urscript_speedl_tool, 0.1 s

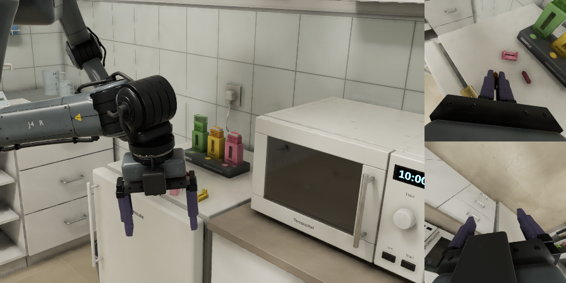R -75 362 663, 8 99 9, -99 9 -8, 94. L -176 555 1437, 0 67 74, 100 0 0, 12. Base. Camera 615, 1 31 95, 100 -2 0

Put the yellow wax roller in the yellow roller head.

speedl(in_tool([0.000, 0.000, 0.000, 0.00, 0.00, 0.00]), a=5) # right
rq_move(0) # right
speedl(in_tool([-0.063, 0.165, -0.130, -0.63, 0.02, 0.57]), a=5) # left
rq_move(254) # left
set_base([0.000, 0.000, 0.00])
